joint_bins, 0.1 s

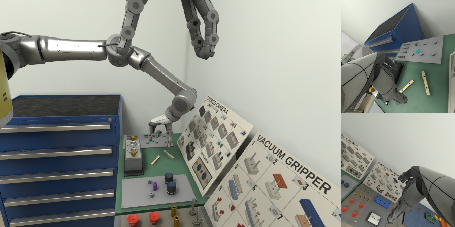R joints 81 84 -40 99 -93 92 -146, 570 -337 498, 0 0 -100, 100 0 0, 104, tips 9 -10 133, 25 112 135, 7 113 135, -11 113 131. L joints 94 23 -128 49 -52 94 -14, 643 163 88, -3 0 -100, 74 -67 -2, 57, tips 11 -2 134, 17 -101 136, 7 -47 79, -11 -43 70. Torso joints 793. Base. Camera 516 -672 509, 19 93 -32, 98 -19 4

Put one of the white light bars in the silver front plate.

128 128 128 128 128 128 128 255 128 128 128 128 128 128 128 128 128 128 128 128 123 125 129 117 116 126 110 153 128 130 128 128 127 128 128 128 128 128 128 129 128 128 128 128
